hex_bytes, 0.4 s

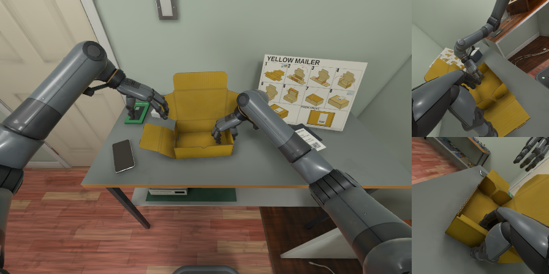R 83 535 484, 4 100 2, -100 4 2, 36, tips 17 19 124, 26 71 124, 6 71 124, -14 67 121. L -205 377 459, 6 100 1, -100 6 -3, 96, tips 17 13 121, 29 -106 123, 6 -107 124, -18 -107 121. Base. Head 0 47. Camera 555, 0 73 68, 100 0 0

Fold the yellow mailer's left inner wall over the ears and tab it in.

800800800800800800A457F37EF8048008008008008008008008008008259608B880D8127D533C7FF7158107F38758108008907FA814899800800800800800800
